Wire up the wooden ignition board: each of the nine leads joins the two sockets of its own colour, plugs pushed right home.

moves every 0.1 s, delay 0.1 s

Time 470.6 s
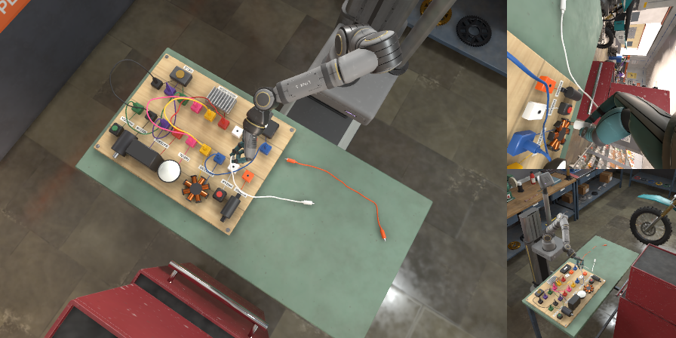C576 R487761319430570485521500402001t513530604i514549606m506538553e583694368

R499535500t502517493i503482492
R500523500t502512496i501488495
R500513500t502510497i502490496
R500508500t501510497
hold
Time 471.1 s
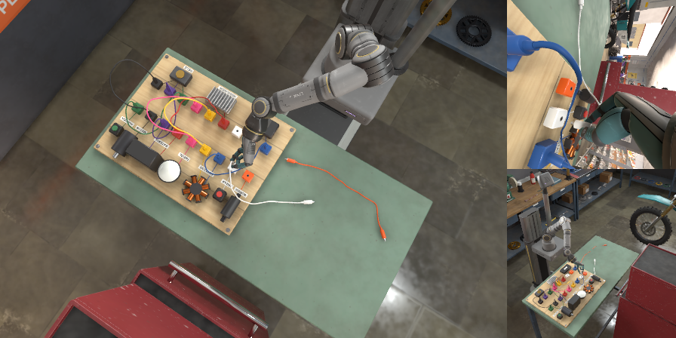C576 R487773319430570485521500402002t514529604i513549606m506538553e579700362

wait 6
R500500500
hold
hold
R500503500496500503500
R499506499492500505500
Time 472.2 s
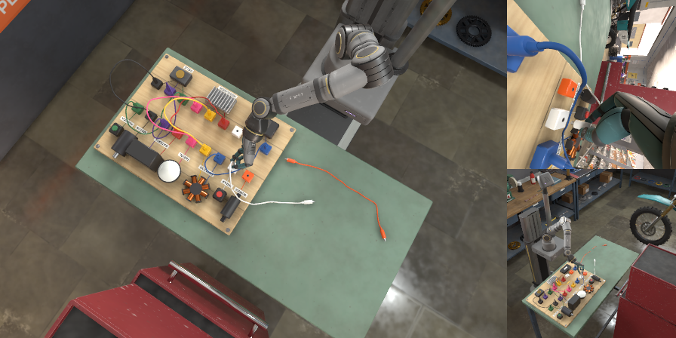C576 R487774319430570485521500402002t514529604i514549606m506538553e579700362

R498509499488500508500e501514488
R498509499488500508500e500517486
R498506500491500507500e501514489
hold
hold
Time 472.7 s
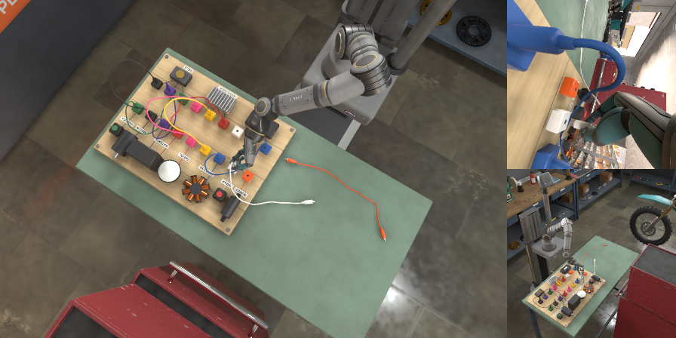C576 R487777318425562477521490403002t514529604i514549606m506538553e579705358

hold
hold
R499500501502500496500
R499500502504500492500
R499499502507500489500
